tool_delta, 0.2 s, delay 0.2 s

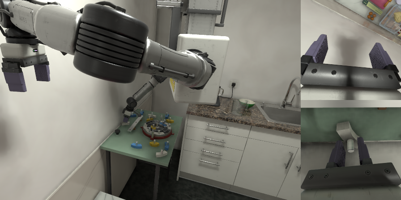R -171 703 1306, -27 96 3, -10 0 -100, 29. L -328 145 466, 0 100 0, -3 0 -100, 94. Base. Camera 1572, 2 36 93, 100 -6 0

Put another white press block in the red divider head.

R501500506500500500471 L500500500 B500500500
